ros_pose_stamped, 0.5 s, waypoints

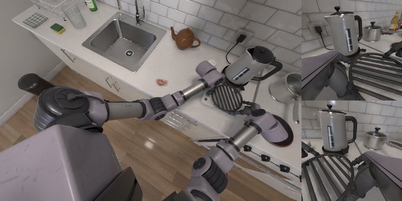R 733 -51 960, -1 49 -87, 100 1 0, 69, tips 11 -13 123, 25 98 127, 5 45 63, -12 43 56, -28 40 51. L 719 108 960, 8 -49 -87, -99 -16 0, 68, tips 8 11 123, 25 -101 126, 5 -45 63, -12 -43 56, -28 -40 51. Base. Camera 189 48 1576, 19 31 -93, 86 -51 0
right_pose: {position: {x: 0.7330, y: -0.0513, z: 0.9602}, orientation: {x: -0.679, y: -0.688, z: -0.179, w: 0.183}}
right_gripper: {position: 0.0689}
right_thumb: {thumb_x: 0.0111, thumb_y: -0.0126, thumb_z: 0.1225}
right_index: {index_x: 0.0251, index_y: 0.0978, index_z: 0.1268}
right_middle: {middle_x: 0.0050, middle_y: 0.0449, middle_z: 0.0632}
right_ring: {ring_x: -0.0118, ring_y: 0.0432, ring_z: 0.0556}
right_little: {little_x: -0.0278, little_y: 0.0404, little_z: 0.0511}
left_pose: {position: {x: 0.7191, y: 0.1078, z: 0.9602}, orientation: {x: 0.737, y: -0.626, z: 0.194, w: 0.166}}
left_gripper: {position: 0.0683}
left_thumb: {thumb_x: 0.0081, thumb_y: 0.0106, thumb_z: 0.1227}
left_index: {index_x: 0.0254, index_y: -0.1006, index_z: 0.1260}
left_middle: {middle_x: 0.0050, middle_y: -0.0449, middle_z: 0.0627}
left_ring: {ring_x: -0.0118, ring_y: -0.0427, ring_z: 0.0559}
left_little: {little_x: -0.0277, little_y: -0.0399, little_z: 0.0513}
base: {forward: 0.0000, left: 0.0000, turn_left: 0.000}

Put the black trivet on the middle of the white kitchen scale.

right_pose: {position: {x: 0.7319, y: -0.0425, z: 0.9615}, orientation: {x: -0.677, y: -0.689, z: -0.181, w: 0.187}}
right_gripper: {position: 0.0536}
right_thumb: {thumb_x: 0.0194, thumb_y: -0.0048, thumb_z: 0.1257}
right_index: {index_x: 0.0232, index_y: 0.0925, index_z: 0.1286}
right_middle: {middle_x: 0.0050, middle_y: 0.0449, middle_z: 0.0631}
right_ring: {ring_x: -0.0117, ring_y: 0.0432, ring_z: 0.0556}
right_little: {little_x: -0.0276, little_y: 0.0405, little_z: 0.0511}
left_pose: {position: {x: 0.7196, y: 0.1013, z: 0.9621}, orientation: {x: 0.734, y: -0.628, z: 0.197, w: 0.168}}
left_gripper: {position: 0.0530}
left_thumb: {thumb_x: 0.0154, thumb_y: 0.0024, thumb_z: 0.1256}
left_index: {index_x: 0.0254, index_y: -0.0936, index_z: 0.1280}
left_middle: {middle_x: 0.0050, middle_y: -0.0449, middle_z: 0.0626}
left_ring: {ring_x: -0.0116, ring_y: -0.0420, ring_z: 0.0563}
left_little: {little_x: -0.0274, little_y: -0.0397, little_z: 0.0515}
base: {forward: 0.0044, left: -0.0131, turn_left: 0.014}
